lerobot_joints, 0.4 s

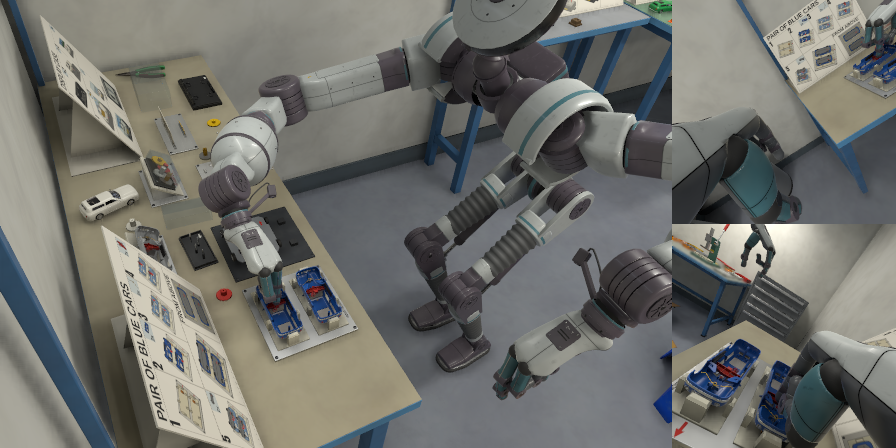R joints 109 20 -73 80 109 -55 -43, 779 178 48, -5 31 -95, 0 95 31, 0, tips 30 54 100, 26 60 154, 8 55 93. L joints 84 122 -52 122 103 -43 7, 496 604 174, 0 0 -100, -100 1 0, 40, tips 21 -16 153, 21 -99 155, 9 -54 92. Torso joints 288. Base. Camera 1028 878 998, -35 -62 -70, -90 44 5
{"right_j1.pos": 108.7, "right_j2.pos": 20.4, "right_j3.pos": -72.6, "right_j4.pos": 80.2, "right_j5.pos": 109.2, "right_j6.pos": -55.0, "right_j7.pos": -43.0, "right_grip.pos": 0, "right_thumb_x.pos": 29.9, "right_thumb_y.pos": 54.0, "right_thumb_z.pos": 100.0, "right_index_x.pos": 25.7, "right_index_y.pos": 60.1, "right_index_z.pos": 153.7, "right_middle_x.pos": 8.3, "right_middle_y.pos": 54.6, "right_middle_z.pos": 93.0, "left_j1.pos": 83.8, "left_j2.pos": 121.6, "left_j3.pos": -52.1, "left_j4.pos": 121.6, "left_j5.pos": 103.5, "left_j6.pos": -42.9, "left_j7.pos": 7.3, "left_grip.pos": 33, "left_thumb_x.pos": 21.3, "left_thumb_y.pos": -16.1, "left_thumb_z.pos": 152.9, "left_index_x.pos": 21.5, "left_index_y.pos": -98.9, "left_index_z.pos": 154.8, "left_middle_x.pos": 8.9, "left_middle_y.pos": -53.8, "left_middle_z.pos": 92.4, "t1.pos": 288.1, "forward.pos": 0.0, "left.pos": 0.0, "turn_left.pos": 0.0}

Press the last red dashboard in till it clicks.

{"right_j1.pos": 108.1, "right_j2.pos": 20.0, "right_j3.pos": -73.0, "right_j4.pos": 79.5, "right_j5.pos": 108.9, "right_j6.pos": -54.9, "right_j7.pos": -43.6, "right_grip.pos": 0, "right_thumb_x.pos": 30.6, "right_thumb_y.pos": 54.4, "right_thumb_z.pos": 100.5, "right_index_x.pos": 25.0, "right_index_y.pos": 61.5, "right_index_z.pos": 154.5, "right_middle_x.pos": 8.2, "right_middle_y.pos": 54.4, "right_middle_z.pos": 93.3, "left_j1.pos": 83.6, "left_j2.pos": 121.4, "left_j3.pos": -52.0, "left_j4.pos": 121.3, "left_j5.pos": 103.4, "left_j6.pos": -43.0, "left_j7.pos": 7.4, "left_grip.pos": 34, "left_thumb_x.pos": 21.3, "left_thumb_y.pos": -16.2, "left_thumb_z.pos": 152.9, "left_index_x.pos": 21.5, "left_index_y.pos": -99.6, "left_index_z.pos": 154.8, "left_middle_x.pos": 8.9, "left_middle_y.pos": -53.8, "left_middle_z.pos": 92.5, "t1.pos": 287.6, "forward.pos": 0.0, "left.pos": 0.1, "turn_left.pos": 0.0}
